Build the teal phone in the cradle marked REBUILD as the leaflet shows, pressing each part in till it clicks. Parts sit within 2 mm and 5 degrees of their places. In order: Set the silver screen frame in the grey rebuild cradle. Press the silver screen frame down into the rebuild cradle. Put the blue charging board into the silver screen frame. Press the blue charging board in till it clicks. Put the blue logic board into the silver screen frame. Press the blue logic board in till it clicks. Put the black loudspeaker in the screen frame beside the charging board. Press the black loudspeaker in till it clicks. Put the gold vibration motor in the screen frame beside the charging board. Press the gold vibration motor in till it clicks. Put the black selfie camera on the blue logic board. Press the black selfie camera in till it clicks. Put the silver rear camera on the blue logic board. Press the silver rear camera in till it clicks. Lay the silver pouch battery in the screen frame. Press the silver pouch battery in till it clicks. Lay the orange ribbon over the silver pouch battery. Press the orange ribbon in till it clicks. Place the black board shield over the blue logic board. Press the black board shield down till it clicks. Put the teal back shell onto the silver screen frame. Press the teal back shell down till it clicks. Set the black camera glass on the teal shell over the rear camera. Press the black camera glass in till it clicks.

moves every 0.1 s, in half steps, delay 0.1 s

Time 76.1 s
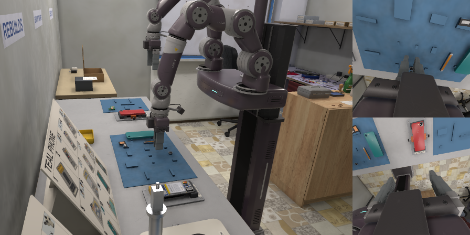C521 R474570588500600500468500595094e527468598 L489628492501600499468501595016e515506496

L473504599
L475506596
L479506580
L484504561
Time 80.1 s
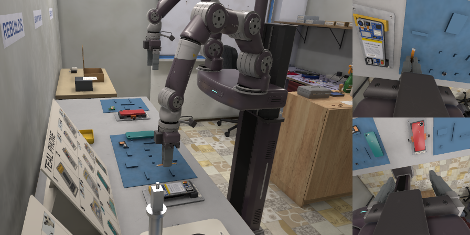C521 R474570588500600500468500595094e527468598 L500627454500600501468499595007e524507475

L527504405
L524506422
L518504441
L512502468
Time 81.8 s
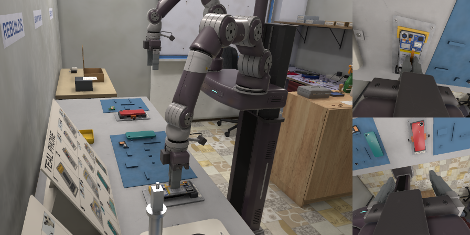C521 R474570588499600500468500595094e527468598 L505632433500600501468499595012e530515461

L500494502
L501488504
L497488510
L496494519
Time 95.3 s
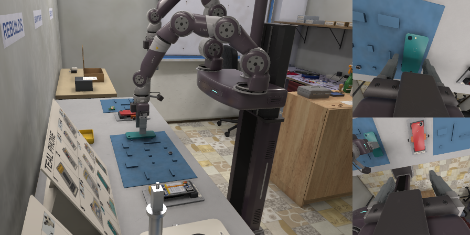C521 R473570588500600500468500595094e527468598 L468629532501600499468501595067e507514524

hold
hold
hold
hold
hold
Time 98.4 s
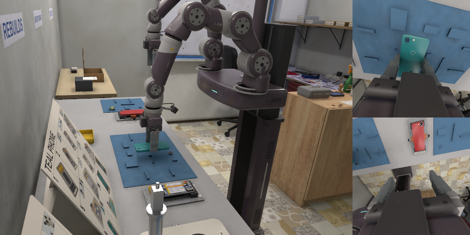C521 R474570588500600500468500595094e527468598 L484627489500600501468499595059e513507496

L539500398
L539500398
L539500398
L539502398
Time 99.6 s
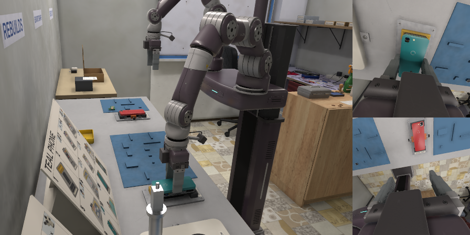C521 R474569587499600500468500595094e527468598 L505629431500600501468499595059e530514460

hold
hold
hold
L500498502
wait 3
L500506502
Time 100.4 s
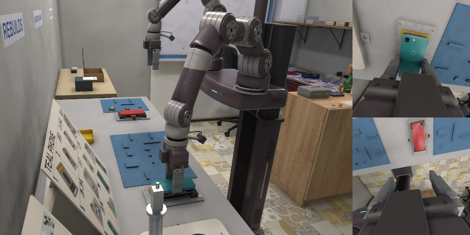C521 R474570588499600500468500595094e527468598 L505629431500600501468500595059e530514460

L500514502
L500514502
L502508502
L502502502
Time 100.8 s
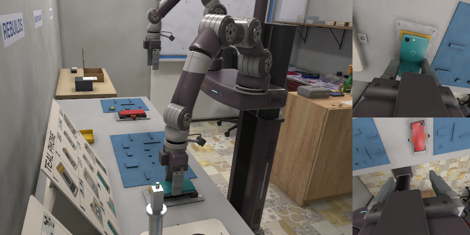C521 R474570588499600500468500595094e527468598 L504632431500600501468499595059e529516459

L502500502500500500510
L500500502500500500505
hold
hold
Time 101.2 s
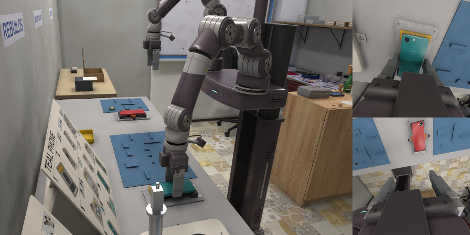C521 R474570588499600500468500595094e527468598 L504632431500600501468499595064e529516459

L502496502
L502488502
L502482502
L502486502
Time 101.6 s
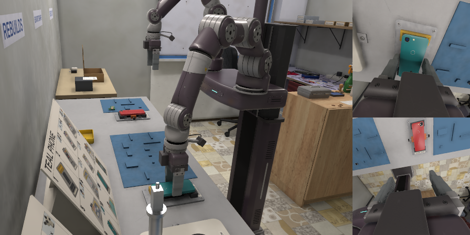C521 R474570588500600500468500595094e527468598 L504632431500600501468499595064e529516459

L502494502
hold
L500498502500500500462
hold
hold
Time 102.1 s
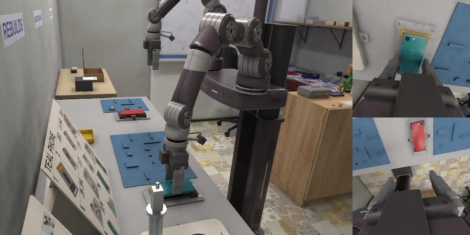C521 R474570588500600500468500595094e527468598 L504630431500600501468499595052e530514460

hold
hold
L502500502
L502504502
L502516502
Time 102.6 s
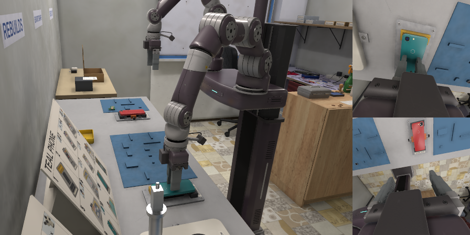C521 R474570588499600500468500595094e527468598 L505630431500600501468499595026e530515460

L503528504
L503528504
L503526504
L502514502
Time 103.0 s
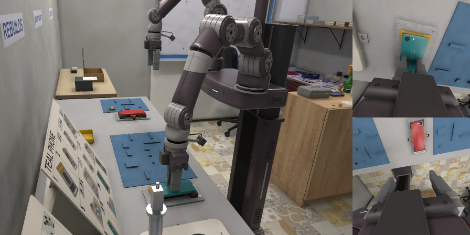C521 R474569588499600500468500595094e526468598 L505631431500600500468500595026e529516459

L502502502
L502500502
hold
hold
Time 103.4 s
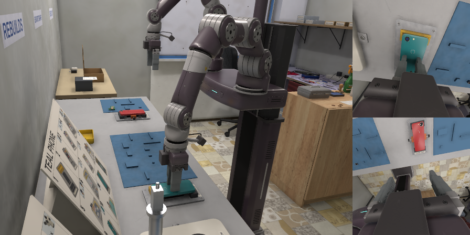C521 R473570587500600500468500595094e527468598 L505631431500600501468499595026e529515460

hold
L500490500
L501478506
L500480528
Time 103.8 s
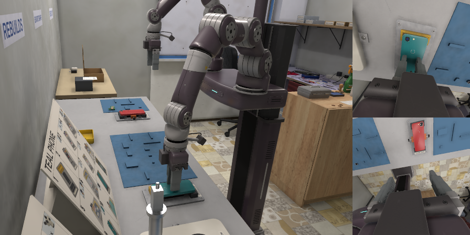C521 R473570588500600500468500595094e527468598 L504630431500600501468499595026e530515460

L499488555500500500497
L496492577
L496494591500500500500
L497496597
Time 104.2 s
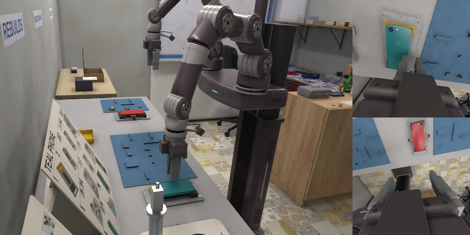C521 R474569588499600500468500595094e527468598 L504627444500600500468500595023e528509466

L497498597
L495500596
L495500596
L495502598
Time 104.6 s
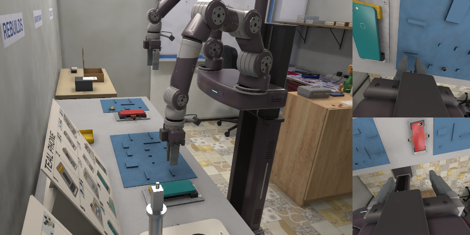C521 R474570588500600500468500595094e527468598 L503627465501600499468501595023e524505477

L497506599
L497508599502500502500
L497508595
L497508579
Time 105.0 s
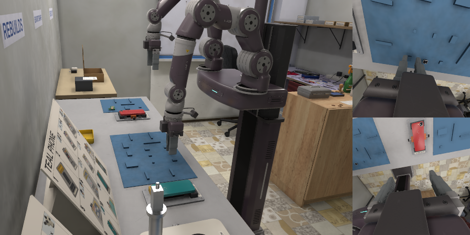C521 R474570588500600500468500595094e527468598 L503629483500600499468501595023e520504490

L498508561
L499504534
hold
hold
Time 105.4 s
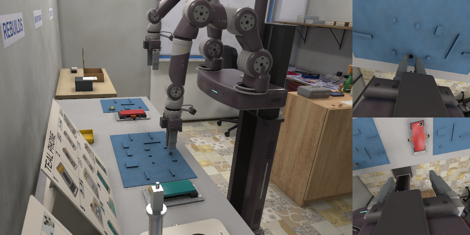C521 R473570588500600500468500595094e527468598 L502630496500600500468500595023e517505500

hold
hold
L502518500
L502534500
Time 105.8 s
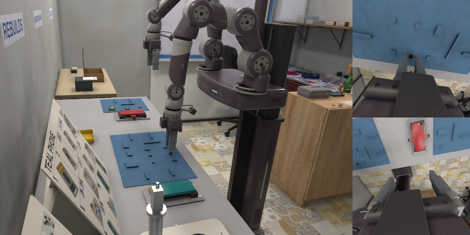C521 R474570588500600500468500595094e527468598 L502631496500600500468500595023e517505500

L502528500
L500514500
L502506502
hold
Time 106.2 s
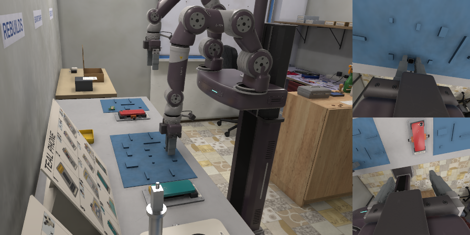C521 R473570588500600500468500595094e527468598 L502636496500600500468500595023e514510499

hold
L502498500500500500497
hold
L502498500500500500497
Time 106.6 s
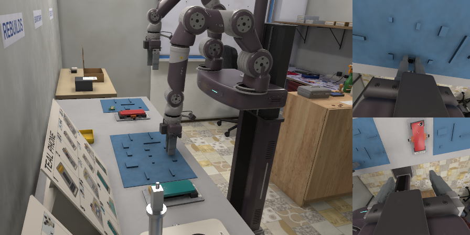C521 R474570588500600500468500595094e527468598 L502636496500600500468500595020e514510499

hold
L502498500500500500497
hold
L500498500500500500497
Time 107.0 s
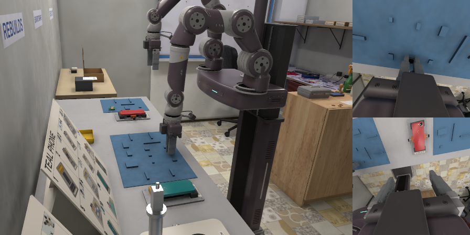C521 R474570588500600500468500595094e527468598 L502636496500600500468500595015e514510499

hold
L502498502
L502488502
L501476496
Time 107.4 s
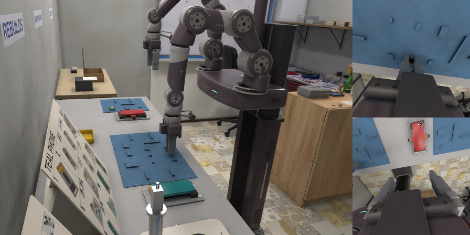C521 R474570588500600500468500595094e527468598 L502636496500600500468500595014e514510499

L501464476
L497460450
L493466420
L490476398
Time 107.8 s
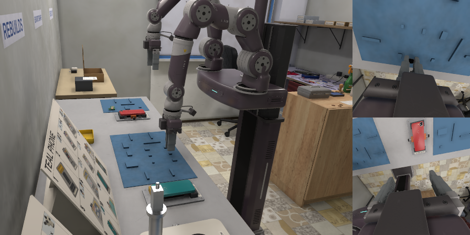C521 R474570588500600500468500595094e527468598 L501629491500600500468500595014e518504496

L489486388
L491492388
L491496388
L491498388
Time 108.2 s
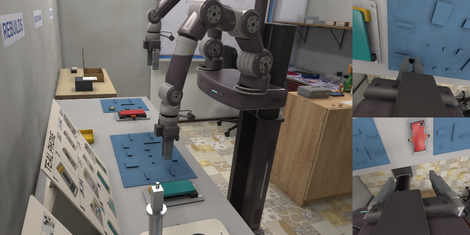C521 R473570588500600500468500595094e527468598 L498626465500600501468499595014e522504481

L490500386
L491502388
L489504388
L489506392
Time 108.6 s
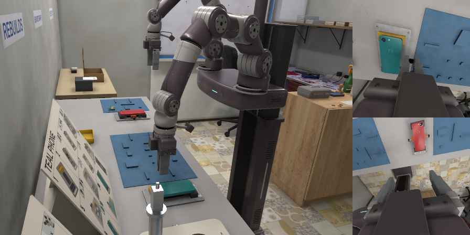C521 R474570588499600500468500595094e527468598 L495626441500600502468498595014e525510468

L491506408496500501500
L495506432
L497502464
hold
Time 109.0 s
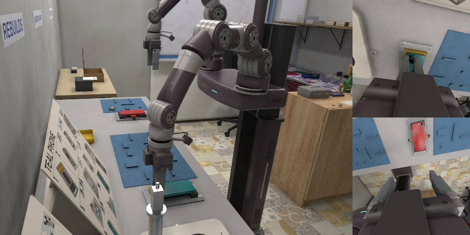C521 R474570587499600500468500595094e527468598 L493628423500600501468499595014e526519459

hold
hold
L500508502
L500516502
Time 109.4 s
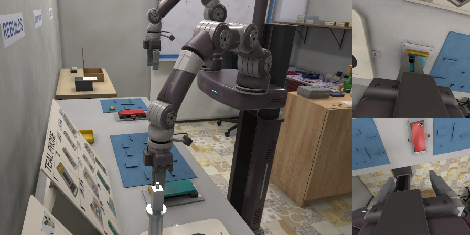C521 R474570588499600500468500595094e527468598 L493628423500600500468500595014e526520458

L502514502
L502508502
hold
L500498502500500500504
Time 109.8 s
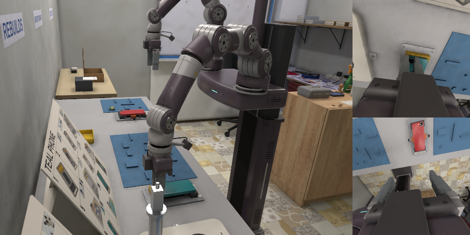C521 R474570587500600500468500595094e527468598 L493631423500600500468500595014e525522458

hold
hold
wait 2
L502492502
L501486504
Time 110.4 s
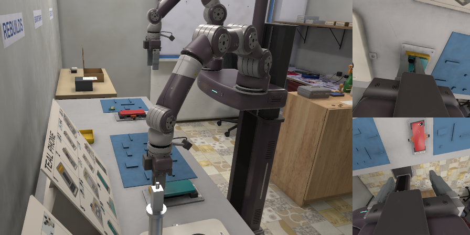C521 R474570588499600500468500595094e527468598 L493631423500600500468500595018e525523458

L496488515
L493496523
L496502519
L499504508
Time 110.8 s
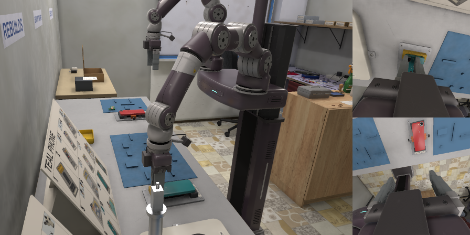C521 R474570587499600500468500595094e527468598 L493629425500600500468500595018e525521459

L500514502
L502522502
L503522504
L502518502
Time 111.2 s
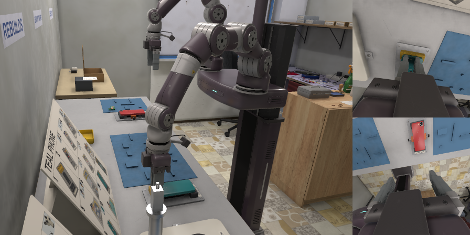C521 R474569588499600500468500595094e527468598 L492631426500600500468500595018e524522459

L502510502
L502502502
L502500500
hold
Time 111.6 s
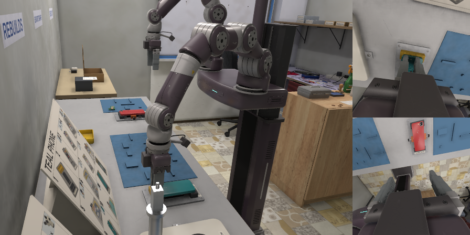C521 R474570588500600500468500595094e527468598 L492631426500600500468500595018e524522460

L502500502
hold
L502498502
L502488502
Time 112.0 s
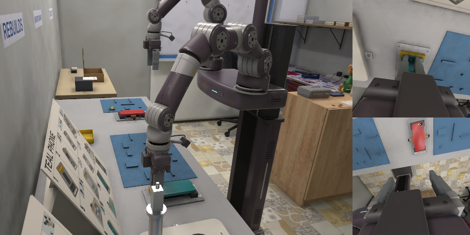C521 R474570588499600500468500595094e527468598 L492631426500600500468500595018e524521459

L502476502
L506462503
L513452506500500500540
L521442509500500500540
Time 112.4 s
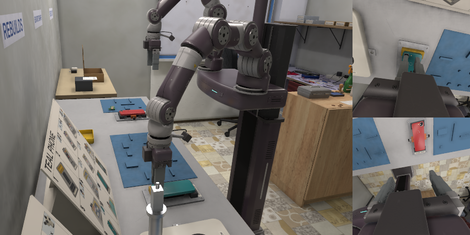C521 R474570587500600500468500595094e527468598 L493625426500600500468500595018e525518460

L530438512500500500540
L532448512500500500540
L530464510500500498536
L519482507
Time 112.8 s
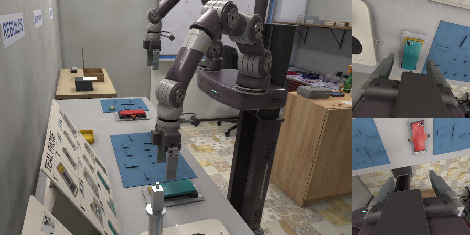C521 R474570588500600500468500595094e527468598 L499613428500600500468500595094e531506463

hold
L502500502502500500500
hold
hold
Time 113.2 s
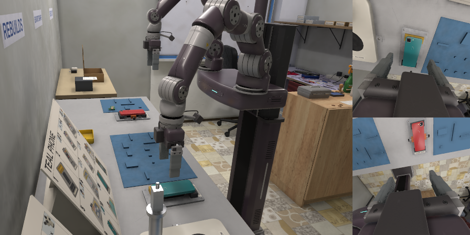C521 R473570587500600500468500595094e527468598 L500612429500600501468500595094e532504464

hold
hold
hold
hold
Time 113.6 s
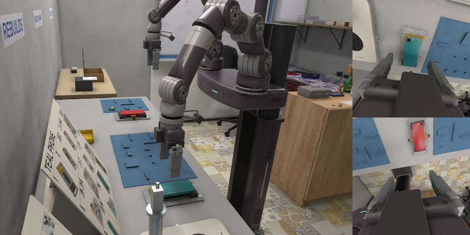C521 R474569588499600500468500595094e527468598 L500612429500600501468499595094e532504464

hold
hold
hold
hold
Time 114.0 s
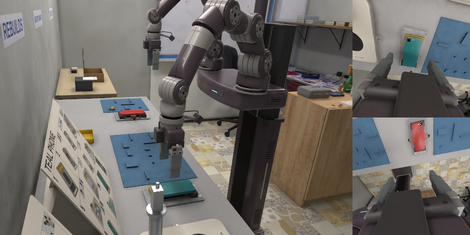C521 R474570588500600500468500595094e527468598 L500612429500600501468499595094e532504464

done
